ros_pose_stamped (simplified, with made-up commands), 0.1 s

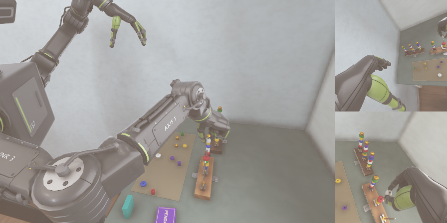R 627 -168 174, -3 17 -98, 99 17 0, 4, tips 16 34 124, 15 62 125, 7 44 70, -10 41 62, -21 40 56. L 425 141 438, 0 0 -100, -100 0 0, 96, tips 15 12 123, 21 -106 124, 4 -106 125, -13 -107 122, -28 -104 102. Base. Camera 393 -632 544, 19 86 -47, 97 -24 -4
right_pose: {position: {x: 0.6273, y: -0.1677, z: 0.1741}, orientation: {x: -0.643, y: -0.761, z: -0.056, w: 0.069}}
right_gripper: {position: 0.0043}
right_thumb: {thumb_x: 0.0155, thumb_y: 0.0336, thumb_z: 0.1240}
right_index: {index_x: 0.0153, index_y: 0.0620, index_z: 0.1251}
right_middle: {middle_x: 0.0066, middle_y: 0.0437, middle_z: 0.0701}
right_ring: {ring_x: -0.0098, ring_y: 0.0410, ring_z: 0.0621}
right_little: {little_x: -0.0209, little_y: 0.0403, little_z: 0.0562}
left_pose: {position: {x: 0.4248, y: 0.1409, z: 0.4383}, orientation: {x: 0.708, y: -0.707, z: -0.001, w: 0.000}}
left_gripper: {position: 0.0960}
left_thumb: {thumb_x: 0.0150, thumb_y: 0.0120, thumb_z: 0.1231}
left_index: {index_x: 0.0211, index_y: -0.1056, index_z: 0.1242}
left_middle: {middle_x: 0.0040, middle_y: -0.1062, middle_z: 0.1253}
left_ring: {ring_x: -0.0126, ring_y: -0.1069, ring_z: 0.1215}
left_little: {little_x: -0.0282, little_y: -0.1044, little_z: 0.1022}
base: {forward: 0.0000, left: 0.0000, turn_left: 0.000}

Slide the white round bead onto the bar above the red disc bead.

right_pose: {position: {x: 0.6269, y: -0.1681, z: 0.1679}, orientation: {x: -0.643, y: -0.760, z: -0.056, w: 0.069}}
right_gripper: {position: 0.0000}
right_thumb: {thumb_x: 0.0155, thumb_y: 0.0374, thumb_z: 0.1234}
right_index: {index_x: 0.0155, index_y: 0.0589, index_z: 0.1243}
right_middle: {middle_x: 0.0065, middle_y: 0.0435, middle_z: 0.0703}
right_ring: {ring_x: -0.0099, ring_y: 0.0406, ring_z: 0.0624}
right_little: {little_x: -0.0205, little_y: 0.0403, little_z: 0.0561}
left_pose: {position: {x: 0.4252, y: 0.1412, z: 0.4382}, orientation: {x: 0.708, y: -0.707, z: 0.000, w: 0.001}}
